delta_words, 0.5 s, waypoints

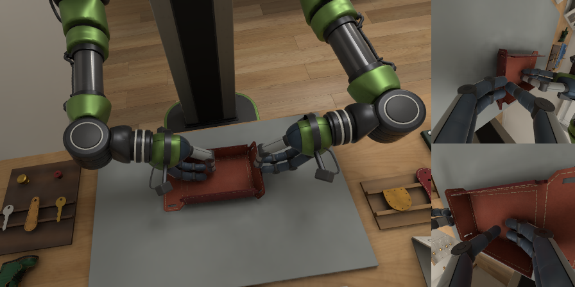R -67 548 251, 54 84 4, -84 54 -8, 7, tips 0 -12 145, 12 12 147, -12 12 147. L 58 520 246, -67 74 -7, -74 -67 -7, 0, tips 0 12 145, 12 -2 142, -12 -2 142. Base. Camera 580, -7 87 50, 100 8 0

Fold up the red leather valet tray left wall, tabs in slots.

R left 1 down 17 away 4 tipaway 1 open 29t500500501i500528505m500531506 L left 24 up 1 near 2 tipleft 3 open 5t500500500i500492504m500492505 B500500500
